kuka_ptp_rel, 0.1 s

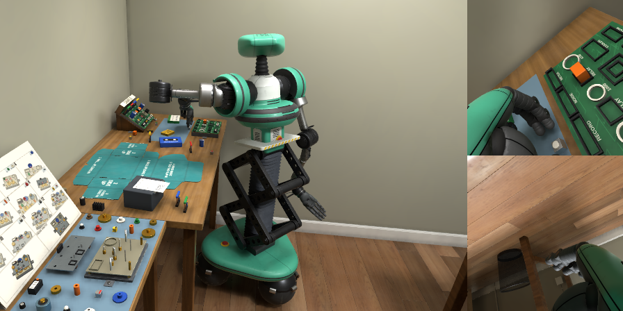R joints -22 8 0 50 0 -80 40, -200 -287 452, -95 32 -1, -20 -63 -75, 96, tips 15 -12 123, 21 106 124, 4 106 125, -13 107 122, -28 104 102. L joints 102 55 -108 114 71 -39 21, 495 100 837, 0 0 -100, -69 72 0, 30, tips 15 -24 124, 24 -69 125, 7 -69 125, -10 -40 66, -22 -39 60. Torso joints 207. Base. Camera -1123 1292 1546, 66 -64 -41, -67 -74 7

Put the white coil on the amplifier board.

L: PTP_REL {A1 -0.61, A2 -0.12, A3 -0.11, A4 -0.11, A5 -0.86, A6 0.37, A7 0.43}
L: GRIP(29.7)
